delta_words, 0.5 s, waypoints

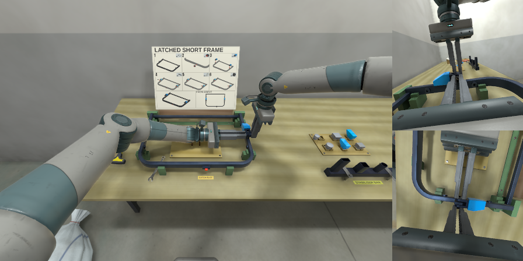R 268 550 520, -1 100 0, 0 0 100, 8. L 219 556 521, 100 0 0, 0 0 -100, 10. Base. Head 0 45. Camera 638, 0 71 70, 100 0 0

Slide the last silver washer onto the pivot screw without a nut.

R right 0 tipaway 0 open 15 L left 4 down 1 tipaway 0 open 15
